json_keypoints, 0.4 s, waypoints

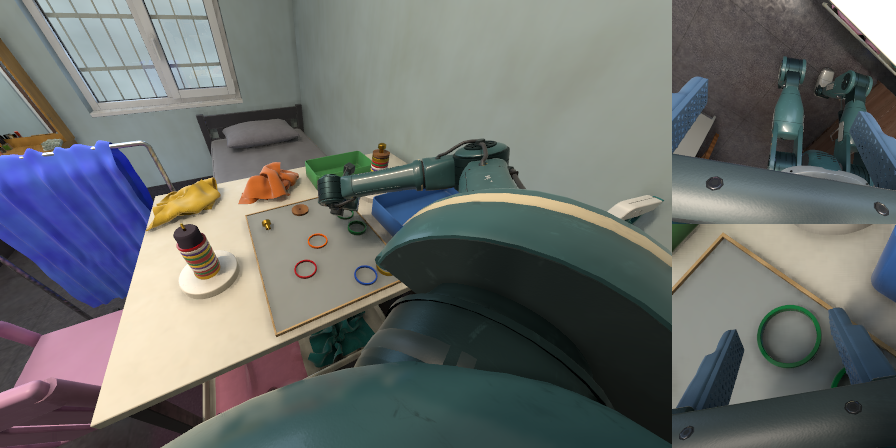R 447 -536 57, 30 -65 -70, -91 -42 0, 67. L 351 225 343, 0 0 -100, 0 -100 0, 110. Base. Head -50 41. Camera 84 -64 488, 49 -58 -65, -76 -65 0
{"right": {"points": [411.4, -458.6, 140.9, 486.3, -518.0, 56.4, 407.7, -554.4, 56.7]}, "left": {"points": [350.5, 225.0, 463.4, 350.6, 159.9, 343.4, 350.5, 289.9, 343.4]}, "base": [0.0, 0.0, 0.000], "head": [-0.868, 0.711]}

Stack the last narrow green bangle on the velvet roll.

{"right": {"points": [417.0, -470.3, 109.2, 492.0, -529.6, 24.6, 413.4, -566.1, 25.0]}, "left": {"points": [350.6, 224.9, 463.4, 350.7, 159.9, 343.4, 350.6, 289.9, 343.4]}, "base": [0.0, 0.2, 0.000], "head": [-0.866, 0.711]}
